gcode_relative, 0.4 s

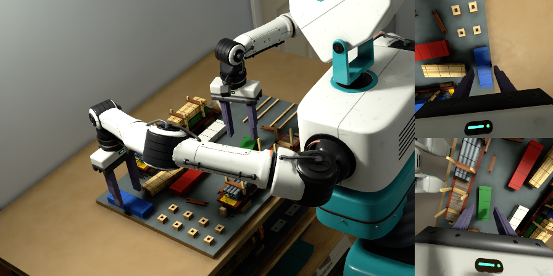R 437 -56 102, 0 0 -100, 98 19 0, 59. L 611 253 64, 0 0 -100, 7 100 0, 59. Base. Camera -486 1152 1203, 53 -61 -58, -81 -56 -15

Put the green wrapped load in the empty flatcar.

T1 G91 G1 X2.7 Y-3.5 Z-34.6 A-0.1 B0.2 C4.0 S58.9
